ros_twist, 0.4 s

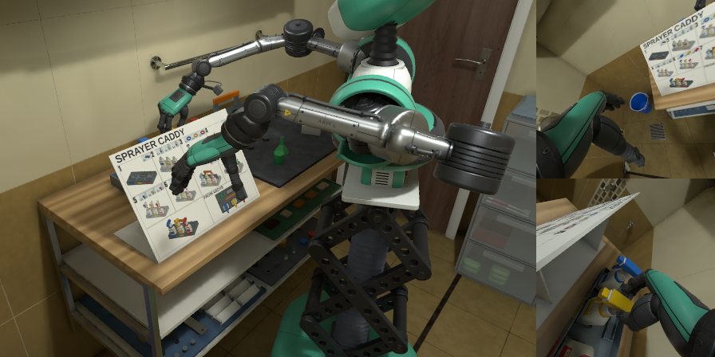R 626 -59 180, 17 -5 -98, 43 90 3, 20, tips 13 27 124, 24 61 126, 6 63 124, -11 43 56, -22 42 51. L 298 438 336, 0 0 -100, -100 0 0, 96, tips 15 12 123, 21 -106 124, 4 -106 125, -12 -107 122, -28 -104 102. Base. Camera 22 1106 797, 20 -83 -52, -96 -26 4

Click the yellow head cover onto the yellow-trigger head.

right_twist: {linear: {x: 0.001, y: 0.001, z: 0.054}, angular: {x: 0.00, y: 0.00, z: 0.00}}
right_gripper: {position: 0.005}
right_thumb: {thumb_x: 0.000, thumb_y: 0.000, thumb_z: 0.000}
right_index: {index_x: 0.000, index_y: 0.000, index_z: 0.000}
right_middle: {middle_x: 0.000, middle_y: 0.000, middle_z: 0.000}
right_ring: {ring_x: 0.000, ring_y: 0.000, ring_z: 0.000}
right_little: {little_x: 0.000, little_y: 0.000, little_z: 0.000}
left_twist: {linear: {x: 0.000, y: 0.000, z: 0.000}, angular: {x: 0.00, y: 0.00, z: 0.00}}
left_gripper: {position: 0.096}
left_thumb: {thumb_x: 0.000, thumb_y: 0.000, thumb_z: 0.000}
left_index: {index_x: 0.000, index_y: 0.000, index_z: 0.000}
left_middle: {middle_x: 0.000, middle_y: 0.000, middle_z: 0.000}
left_ring: {ring_x: 0.000, ring_y: 0.000, ring_z: 0.000}
left_little: {little_x: 0.000, little_y: 0.000, little_z: 0.000}
cmd_vel: {linear: {x: 0.000, y: 0.000}, angular: {z: 0.000}}
